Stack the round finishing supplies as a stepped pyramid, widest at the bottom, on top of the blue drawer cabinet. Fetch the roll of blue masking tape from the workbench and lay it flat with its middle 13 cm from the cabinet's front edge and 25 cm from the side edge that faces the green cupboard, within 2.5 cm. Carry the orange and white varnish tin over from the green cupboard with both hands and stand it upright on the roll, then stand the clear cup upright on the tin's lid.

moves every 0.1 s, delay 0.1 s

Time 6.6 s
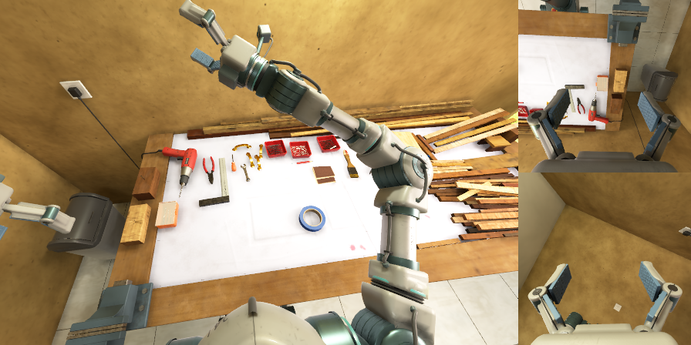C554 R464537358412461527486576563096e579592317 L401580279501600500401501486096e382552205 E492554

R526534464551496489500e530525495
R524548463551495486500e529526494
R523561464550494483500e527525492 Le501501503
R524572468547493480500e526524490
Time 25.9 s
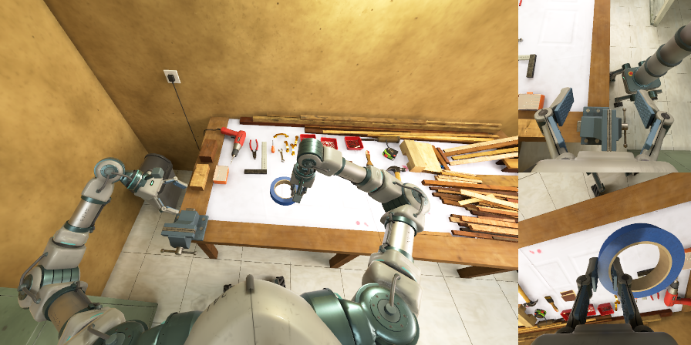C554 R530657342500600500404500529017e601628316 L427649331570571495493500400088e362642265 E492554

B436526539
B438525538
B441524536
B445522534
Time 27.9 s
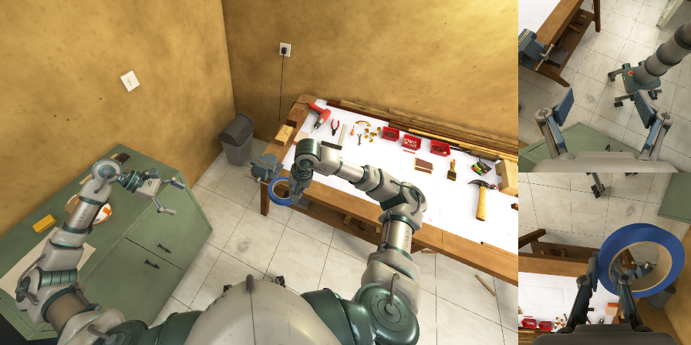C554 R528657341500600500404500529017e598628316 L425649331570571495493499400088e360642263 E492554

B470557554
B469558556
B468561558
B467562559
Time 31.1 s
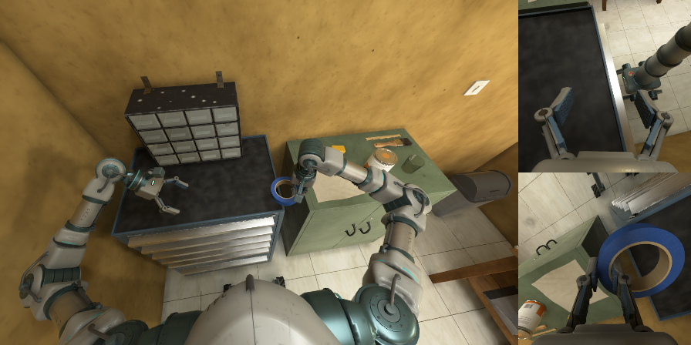C554 R533656342501600500404501529017e607628316 L429650332571570495493500400088e367642266 E492554

hold
hold
hold
hold
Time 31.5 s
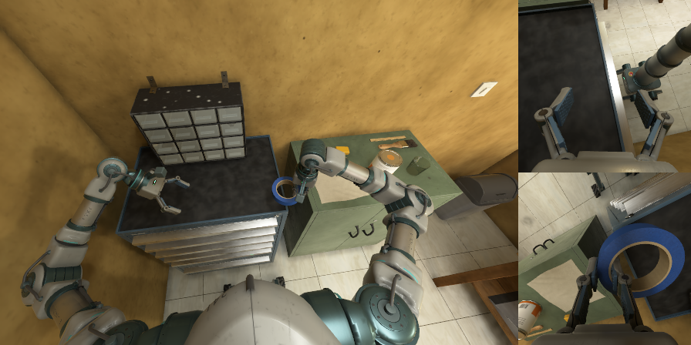C554 R532657342499600500404499529017e603628316 L428649332570571495493500400088e363642267 E492554

hold
hold
hold
hold
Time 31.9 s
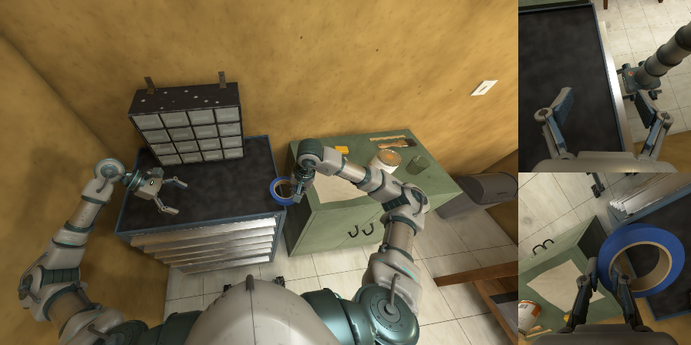C554 R530657342500600500404500529017e601628317 L426649331570571495493500400088e362642265 E492554

hold
R481503504e484492512 B500500500
R461508509e472483521
R453509511e465479523
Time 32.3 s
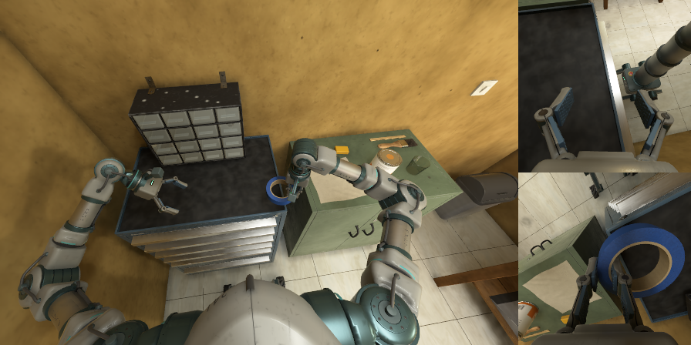C554 R521659344500600500404500529017e594624321 L426649332570571495493500400088e361642266 E492554

R452509511e461487521
R452509511e457499519
R452509510e456505516
R453509510e456505513
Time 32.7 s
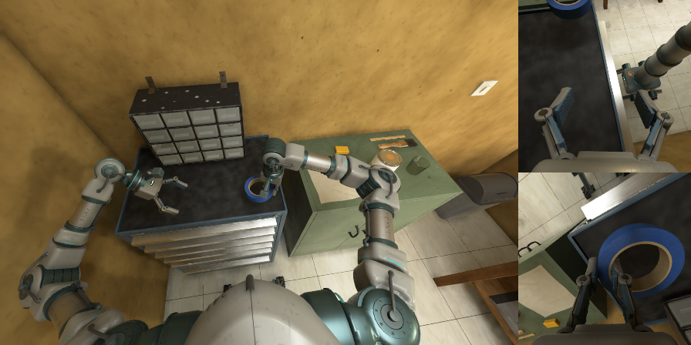C554 R501663349501600500404501529017e577622329 L427649331570571495493500400088e362642265 E492554

R454510511e453503511
R454512511
R456513510 L501498499
R464517507
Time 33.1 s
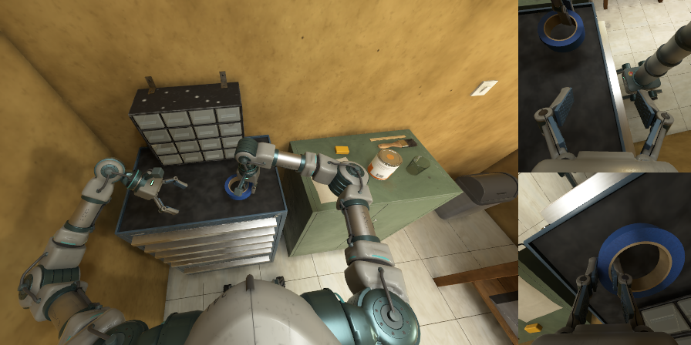C554 R481669355501600499404501529017e557623333 L427649331570571495493500400088e362642265 E492554

R473520506
R481523504
R486523503
R493514501500500501500
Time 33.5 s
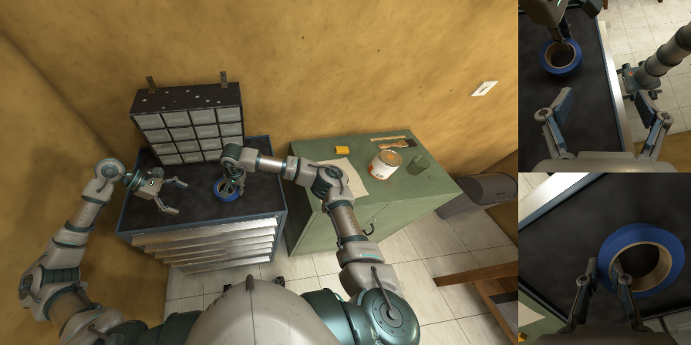C554 R471679357501600500404501529017e548628332 L427649331570571495493500400088e363642265 E492554

hold
R501499499
hold
hold
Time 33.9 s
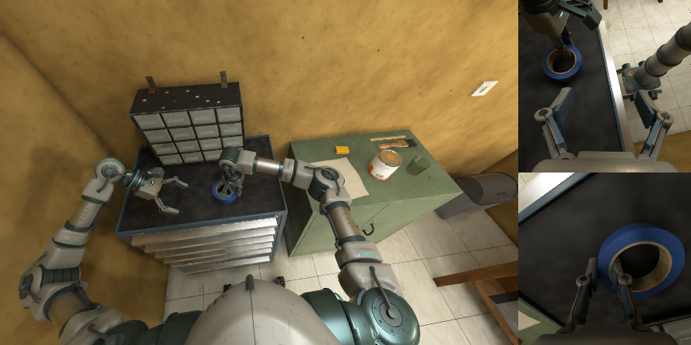C554 R471681357500600500404500529017e547628332 L427649331570571495493500400088e363642265 E492554

R501500499
R501502500
R501504500
R500504500
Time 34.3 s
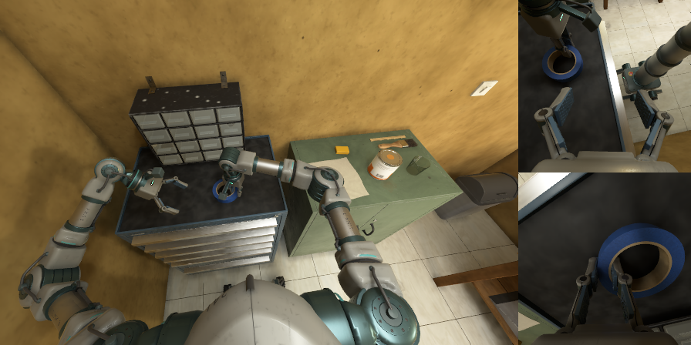C554 R470683358500600500404500529017e547629332 L427649331570571495493500400088e363642265 E492554

R500504499
R501503499
R501503499
R501504499
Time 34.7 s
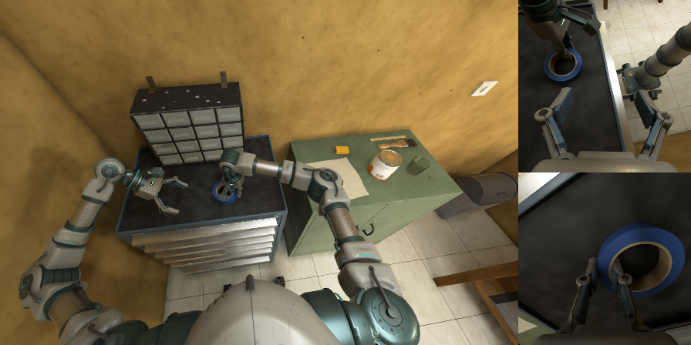C554 R470684358500600500404500529017e547630332 L427649331570571495493500400088e363642266 E492554

R501498499500500500500
hold
hold
hold
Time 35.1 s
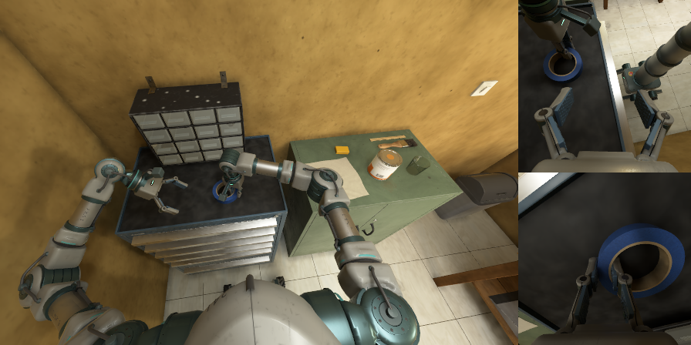C554 R470684358500600500404500529017e547630332 L427649331570571495493500400088e363642265 E492554

R502498498
hold
R502498499500500500540
R501498499500500500540
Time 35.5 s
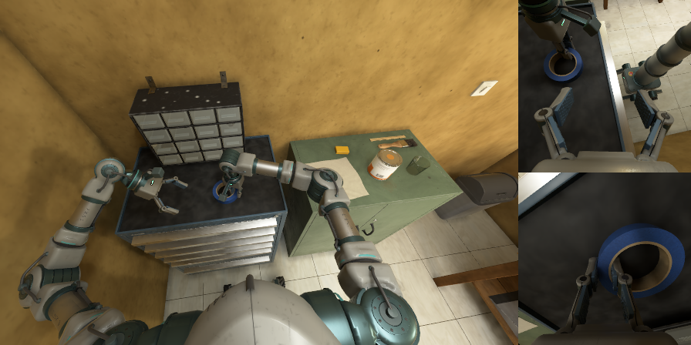C554 R470684358500600500404500529018e547630332 L427649331570571495493500400088e363642265 E492554

R501498499500500500540
R501498499500500500533
hold
hold
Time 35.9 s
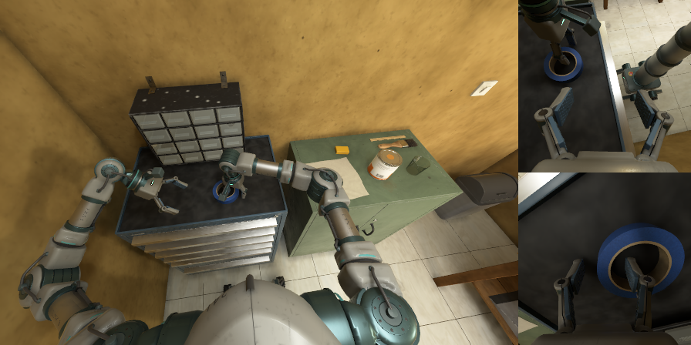C554 R470684358500600500404500529060e546630332 L427649331570571495493500400088e363642265 E492554

hold
hold
R502493498
R504476498
R510464499499502501500
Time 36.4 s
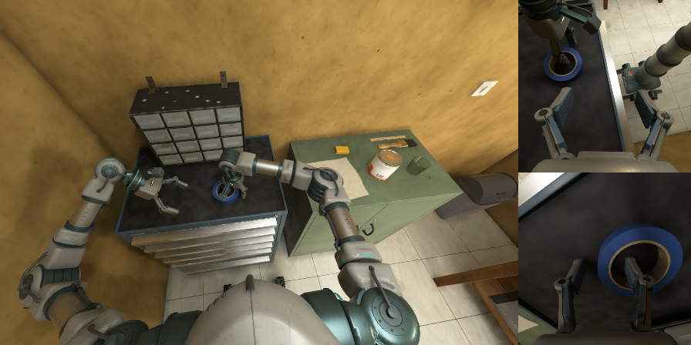C554 R471680357500600500404500529060e547628332 L427649331570571495493500400088e363642265 E492554

R524467498495508504500
R536475496492513506500
R543480496491515506500
R545481496491515506500
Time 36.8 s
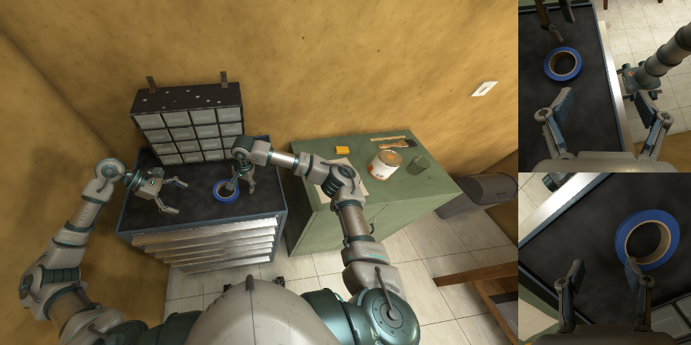C554 R484668357492599492411496545060e563625332 L427649331571571495493500400088e363642266 E492554

R545481495490515507500
R545481495490515507500
R544481495490515506500
R544481496490515506500
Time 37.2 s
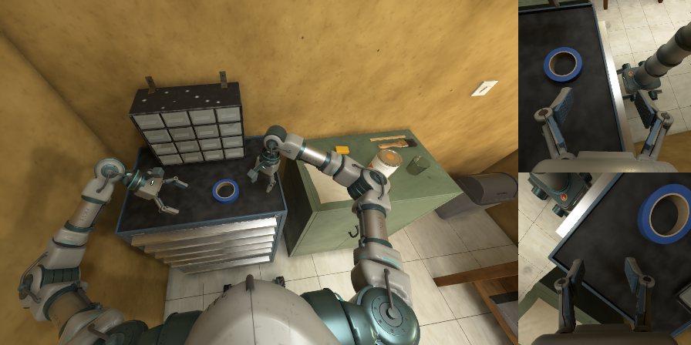C554 R502660355479596482423495564060e582626327 L427649331570571495493500400088e362642265 E492554

R543481496491515506500
R543481496491515506500
R544481496490515506500
R538484496491513506500
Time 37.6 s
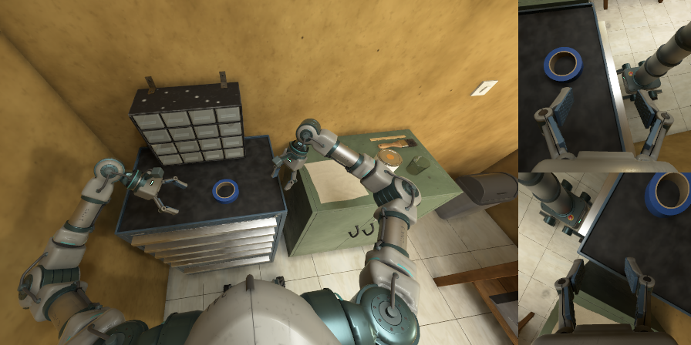C554 R520652354465590476440498580060e599625318 L427649331571571495493500400088e362642265 E492554

R522490497495507503500
hold
hold
R499499500500500500500
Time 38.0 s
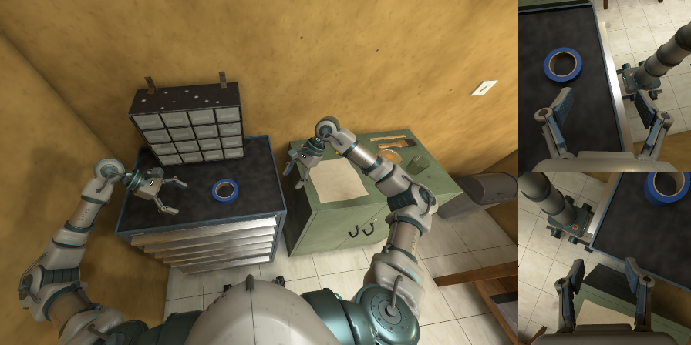C554 R526650353461588474445500584060e603625315 L426649331570571495493500400088e361642265 E492554

R500499499 B500499500
B500495500
B500488500
B500481500
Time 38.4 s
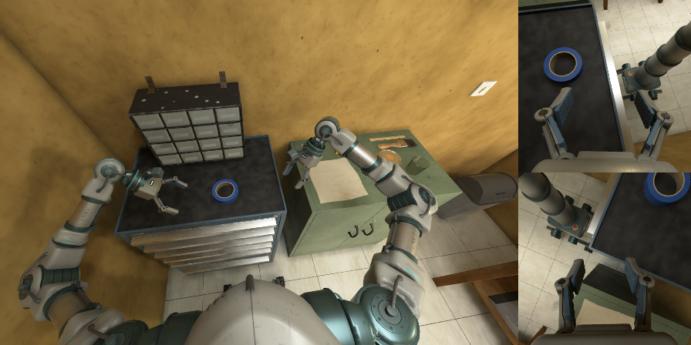C554 R527650353461588474446500584060e606625315 L427649332571570495493500400088e364642266 E492554

B499473500
B499466500
B499459500
B499454500
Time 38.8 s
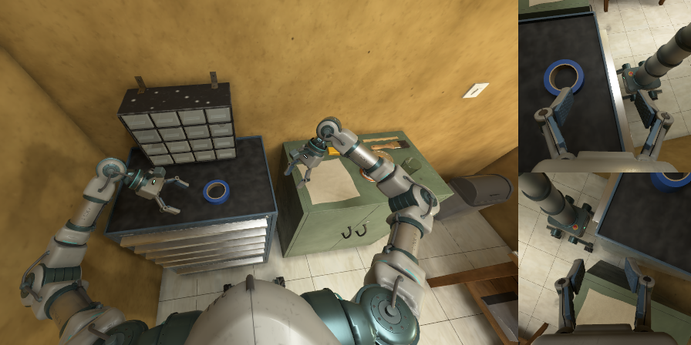C554 R528650354461588474446500584060e608625315 L429649332571571495493500400088e365642267 E492554

B498449500
B498445500
B499440500
B499436500
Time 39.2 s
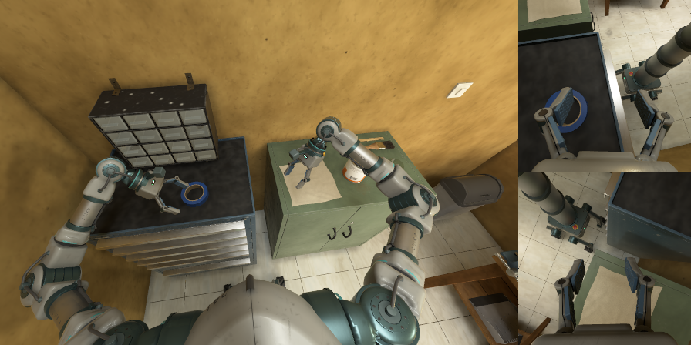C554 R527650354461588474446500584060e606625315 L428649332570571495493500400088e364642266 E492554

B498433500
B498431500
B498429500
B498429500
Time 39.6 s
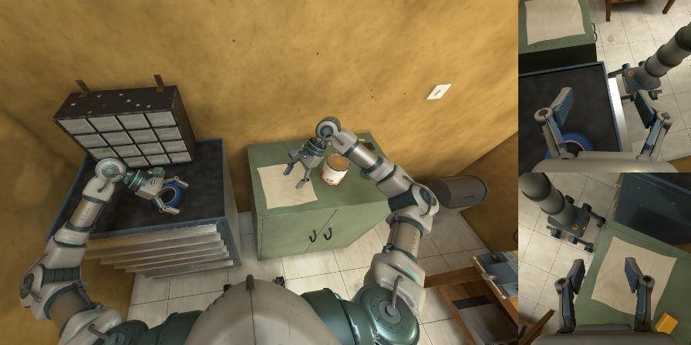C554 R527650353460588474446500584060e605625315 L428649332570571495493500400088e363642266 E492554

B498429500
B498430500
B498431500
B499433500
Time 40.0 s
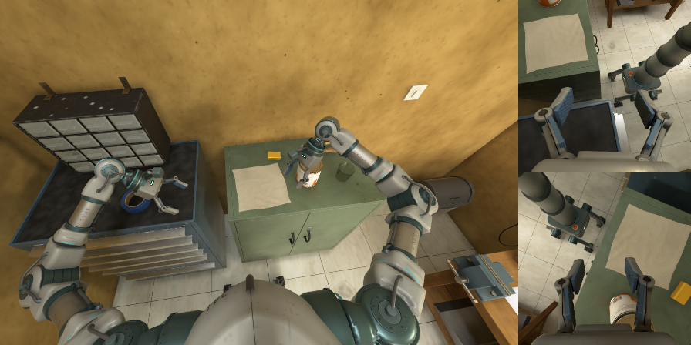C554 R526650353460588474445500584060e604625315 L427649331570571495493500400088e362642265 E492554

B499437500
B498441500
B498445500
B499451500
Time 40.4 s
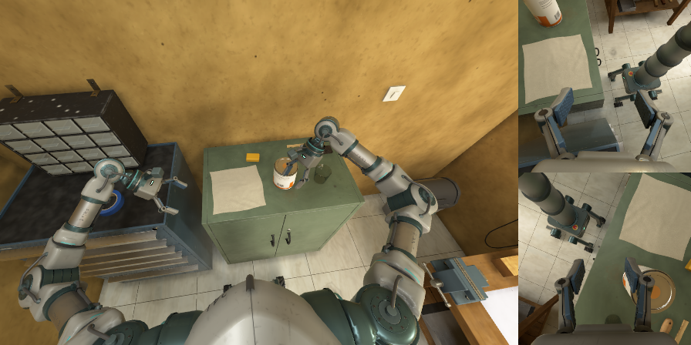C554 R525650353460588474445500584060e602625315 L426649331570571495493500400088e360642265 E492554

B499457500
B499463500
B499469500
B499476500
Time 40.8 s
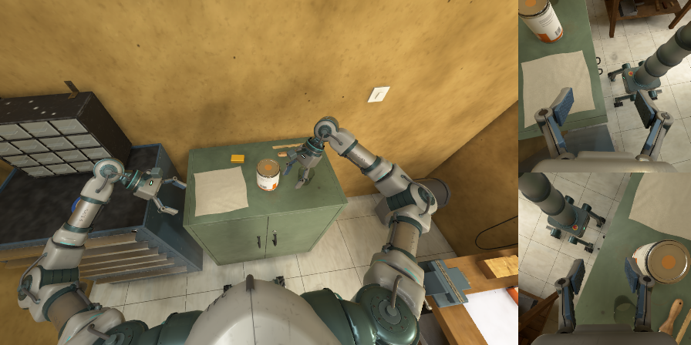C554 R524650353460588474445500584060e601625315 L425649331570571495493500400088e359642265 E492554

B500483500
B500490500
hold
hold
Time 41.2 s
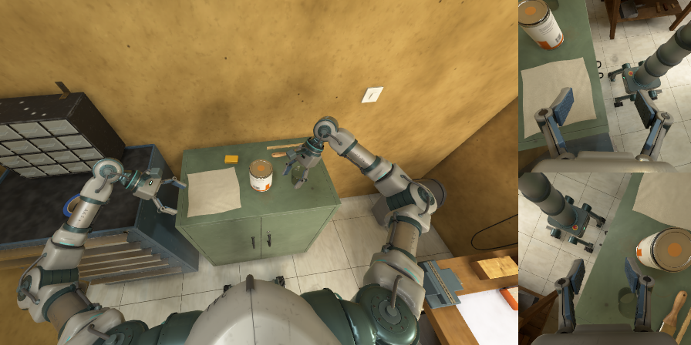C554 R524650353460588474445500584060e600625315 L425649331570571495493500400088e359642264 E492554

hold
hold
hold
hold
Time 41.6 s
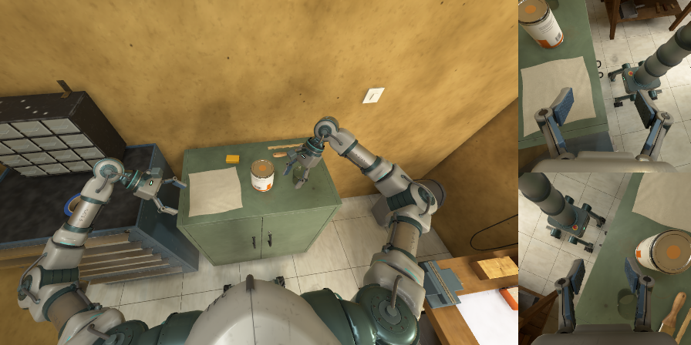C554 R526650353461588474446500584060e604625315 L427649331571571495493500400088e362642265 E492554

R501508518499506503528 L516503514500499500500
R500517536498511507500 L528509529500498500500
R500522545497514508500 L534512537500498500500
R500523545498514508500 L535511537500498500500
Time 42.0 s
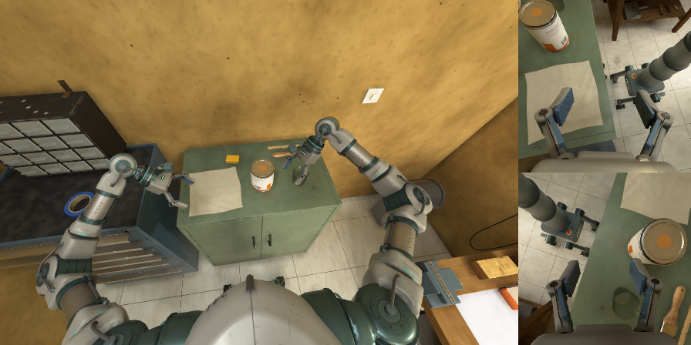C554 R525656366451584477457500590088e601629317 L436653342571571496495499400088e369645276 E492554

R499523541499514508500 L534510535501497500500
R497524536499515508500 L533510533501497501500
R493528529498515508500 L533511534501497501500
R490533520498514508500 L533511535501497500500
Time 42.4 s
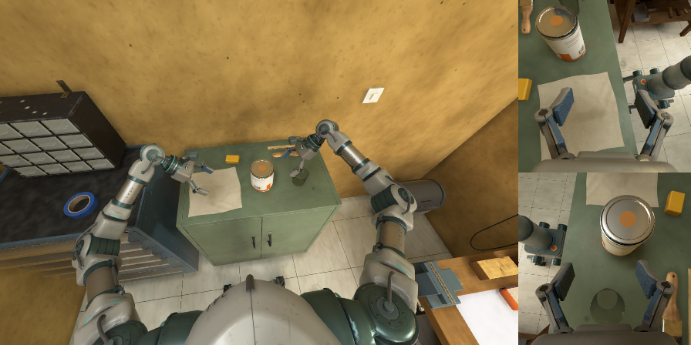C554 R524668382437577486477500597088e595635319 L450658357570571498498499400088e381647289 E492554

R487535510499514507500 L533511535501497500500
R487533503499513506500 L533511534501497500500
R491520499500508504500 L533513533501497500500
L531516532501497500500
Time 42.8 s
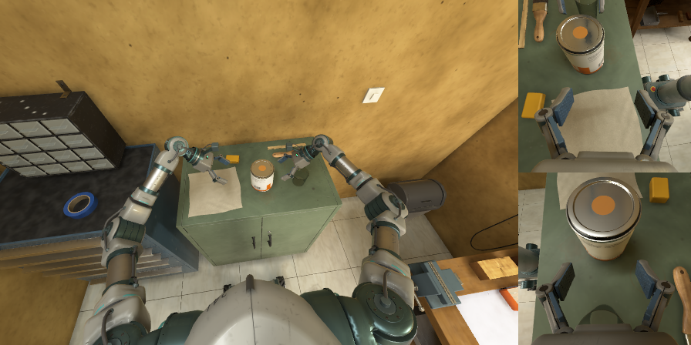C554 R519682385429571495493501600088e594643316 L464663373571571500501499400088e396646301 E492554

L528523525501497500500
L524529517501497500500
R499498498 L520535508501497500500
L514534503501497500500
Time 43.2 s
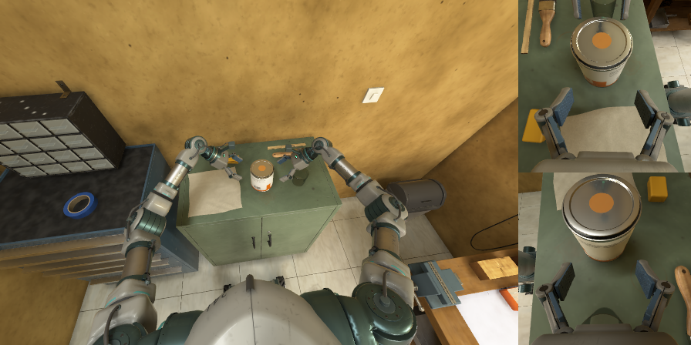C554 R519682385429571496494500600088e594644315 L475676381571571502504499400088e408649305 E492554

L507522499
hold
hold
hold
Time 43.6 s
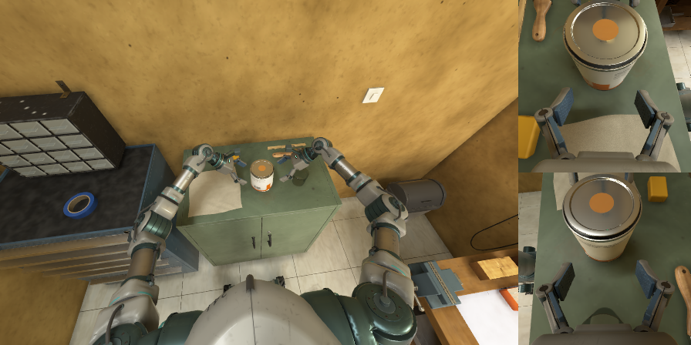C554 R519682385429571496494500600088e594644315 L477682381571571504506500400088e409651304 E492554

L499498499
hold
R498498498
R497498498
R497498498
hold
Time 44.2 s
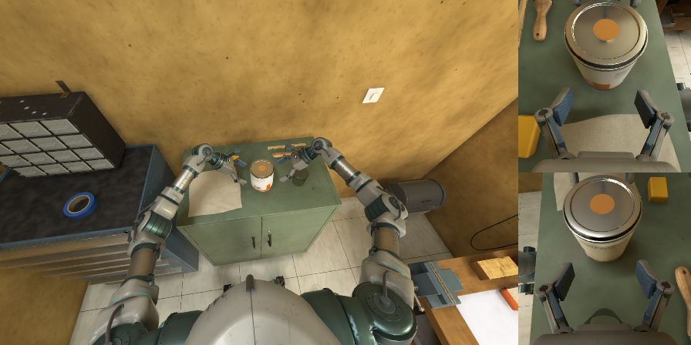C554 R518682384429571496494500600088e594644315 L477682382571571504506500400088e409651304 E492554

hold
R498499498 L501499499
R489503498 L512504500
R479507498 L522508501
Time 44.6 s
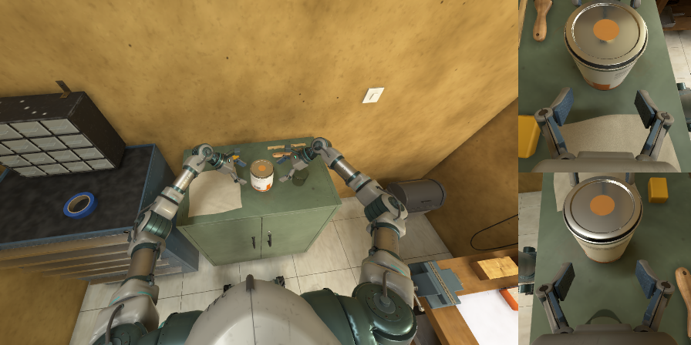C554 R518682384429571496494500600088e593644316 L478682382571571504506500400088e411651305 E492554

R477505498 L523506501
R481502498 L518501501
R484499497 L513498499
R488498497 L509498498
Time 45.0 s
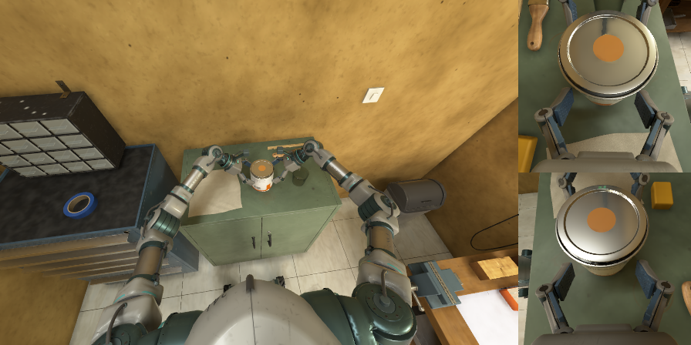C554 R509685384429571495494500600088e589646318 L487685383571571504506499400088e417651307 E492554

R490497498 L505498499500499500500
R490497498 L504498499
R490497497
hold
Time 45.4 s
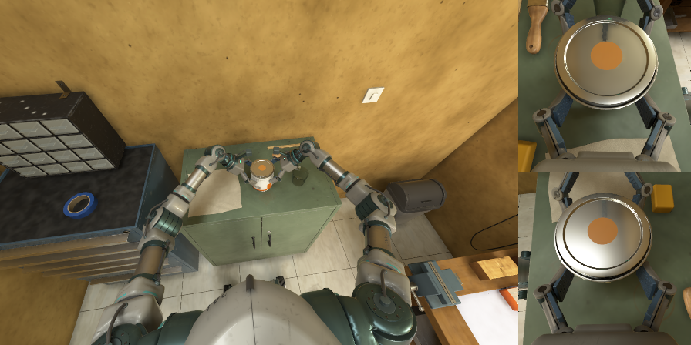C554 R507685384430571496495500600090e588645318 L488685383570571504507499400090e417651307 E492554

hold
hold
R493497496500499501490 L504497498501500499490
R493497496500499501490 L504497498501500499490
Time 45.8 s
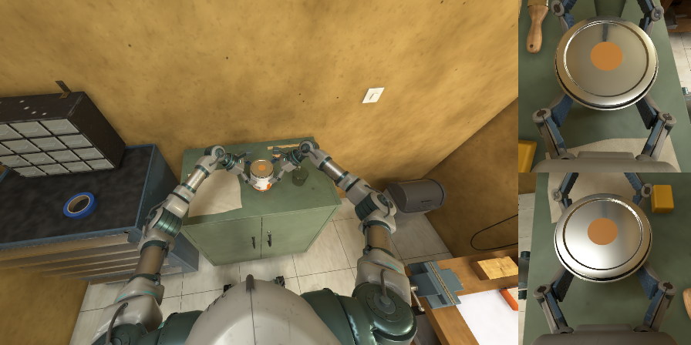C554 R507685384430571496495500600090e588645318 L488685383570571504507499400090e417651307 E492554

R493497496500499501490 L504497498500500500490
hold
hold
hold
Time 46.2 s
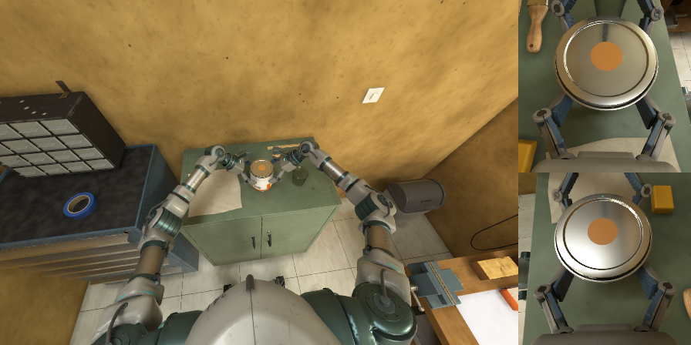C554 R506685384429571496495500600090e588646318 L488685383570572504507499400089e417651307 E492554

R493491496 L504492498
R493484496500498500500 L504484497
R493470497 L505470497501499499500
R494460496500497501500 L505460497501498499500
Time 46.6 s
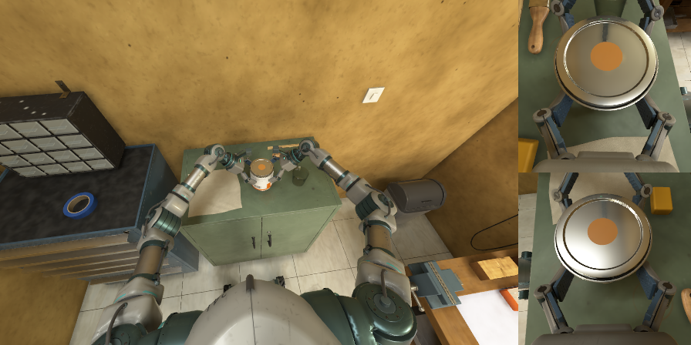C554 R506681384430571495494500600090e588643318 L488681382570572504507499400089e415649307 E492554

R493456495500497501500 L504455496
R491457493500497501500 L502457494501499499500
R485462485500497501500 L496462487501498498500
R478469477500496502500 L490468479500498498500e483500494
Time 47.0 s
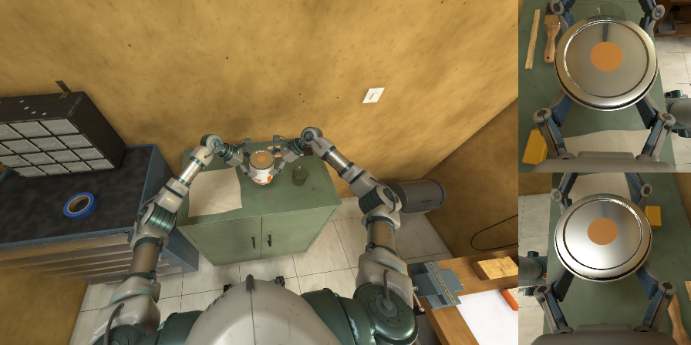C554 R506664383430572494491500600090e589636320 L487665381569572507510500401089e410644307 E492554

R473476470 L485475472
R470481466500496501500 L482480468500499498500
R469484465 L481483467500499498500
R471486467499496501500e494497504 L483484470500499499500
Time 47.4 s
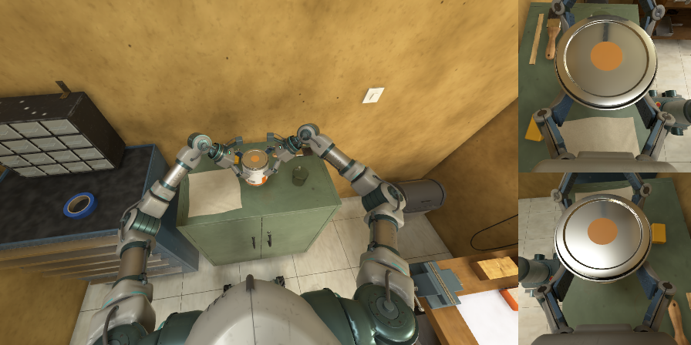C554 R497656372431572493489500599090e590635321 L478657370569571510513500401089e397647301 E492554

R480490478 L492489480
R489495489 L501493492
hold
hold
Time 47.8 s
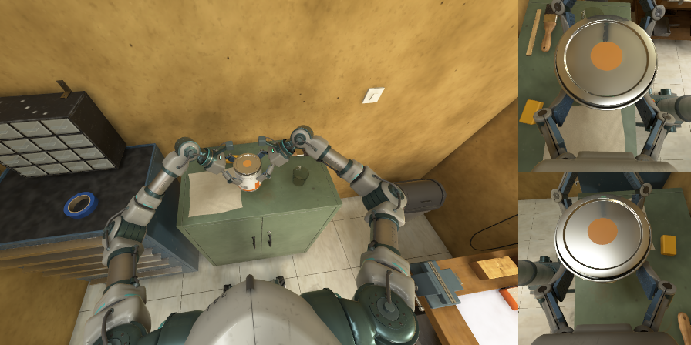C554 R493653367431571491488500599090e591633321 L474654364569572510515500401089e393647299 E492554

B500501500
B500505500
B501512500
B502520500
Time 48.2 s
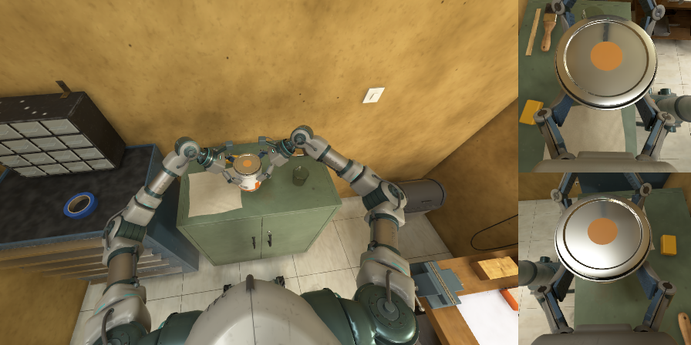C554 R492653366430571491488500599090e588633321 L473654363569572510515500401089e390646298 E492554

B502528500
B502536500
B503543501
B504549501
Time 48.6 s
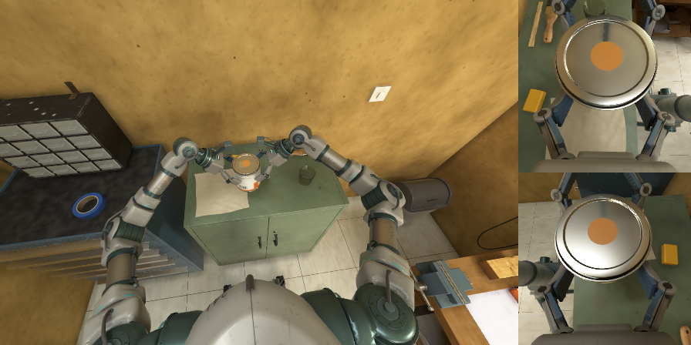C554 R490653366430571491488500599090e583633321 L471654363569572510515500401089e386647297 E492554

B504555501
R493498495500498501500 B504559500
B504562500
B504565501
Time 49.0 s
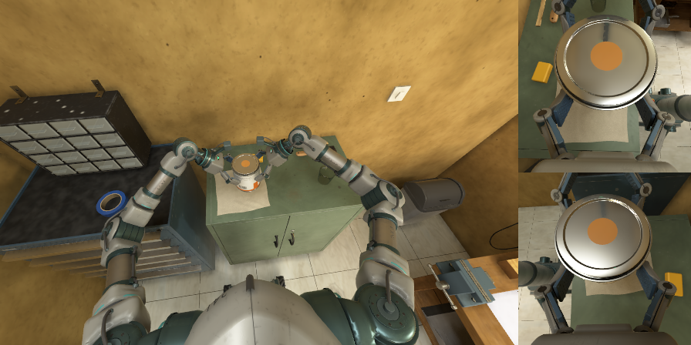C554 R491653366430571491488500599090e585633321 L472654363569572510515500401089e387647297 E492554

B505569501
B505570501
B505570501
B505570501
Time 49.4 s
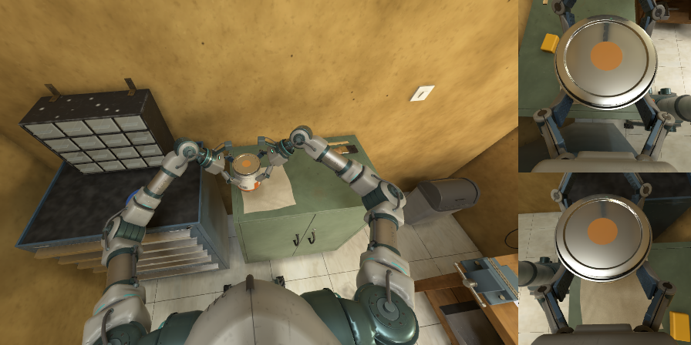C554 R492653366430571491488500599090e585633321 L473654363569572510515500401089e388647298 E492554

B505568501
B504566501
B504562501
B504558501
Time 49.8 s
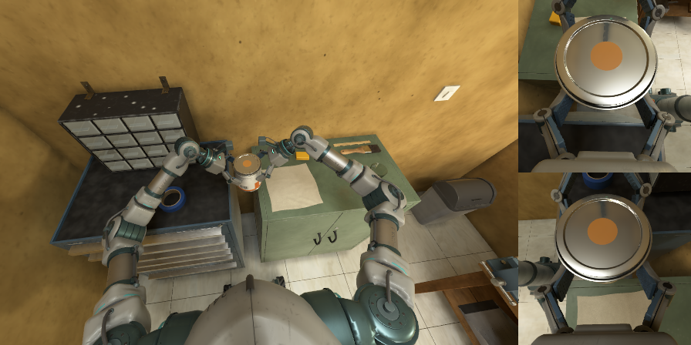C554 R493653366430571491488500599090e588634321 L474654363569572510514500401089e390647298 E492554

B504552501
B503545501
B503539500
B502532500
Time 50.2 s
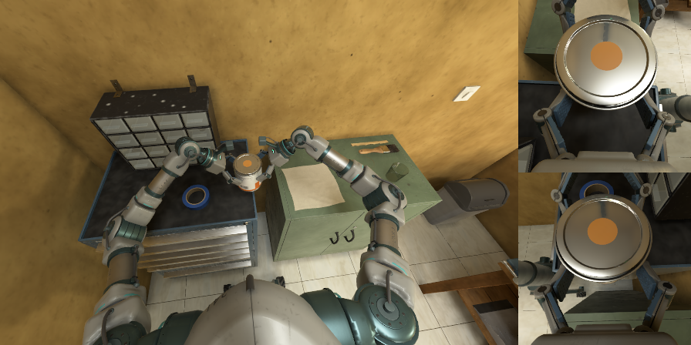C554 R494653366431572491488500599090e591634321 L475654364569571510514500401089e394647299 E492554

B502525500
B501517500
B501508500
hold
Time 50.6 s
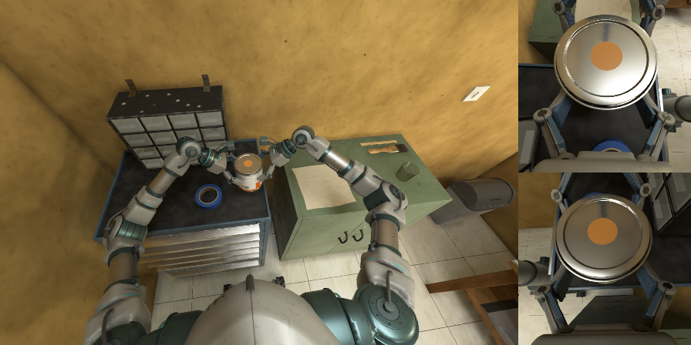C554 R495653367431571491488500599090e594634321 L476654364569572510514500401089e396646299 E492554

hold
hold
hold
hold
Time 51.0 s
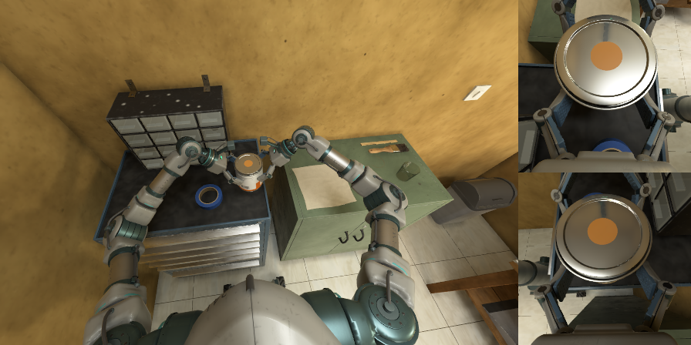C554 R493653366430571491488500599090e591634321 L475654364569572510515500401089e393646299 E492554

hold
hold
hold
hold
